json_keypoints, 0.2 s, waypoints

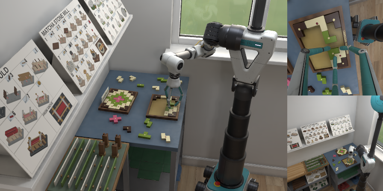R 87 -408 926, 0 -5 -100, 44 90 -5, 38, tips 0 -26 199, 22 13 200, -22 12 200. Base. Camera 1787 285 2198, -74 -39 -55, -46 89 0
{"arm": {"points": [87.9, -401.8, 1045.7, 74.7, -433.7, 927.2, 100.2, -381.8, 924.6], "thumb": [0.0, -25.5, 199.5], "index": [21.9, 12.5, 200.0], "middle": [-22.1, 12.4, 199.8]}, "base": [0.0, 0.0, 0.000]}

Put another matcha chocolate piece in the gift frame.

{"arm": {"points": [47.5, -474.5, 1045.8, 33.0, -503.9, 926.8, 61.7, -453.7, 925.0], "thumb": [0.0, -25.1, 199.5], "index": [21.2, 12.3, 199.9], "middle": [-21.7, 12.1, 199.7]}, "base": [0.1, 0.1, 0.001]}
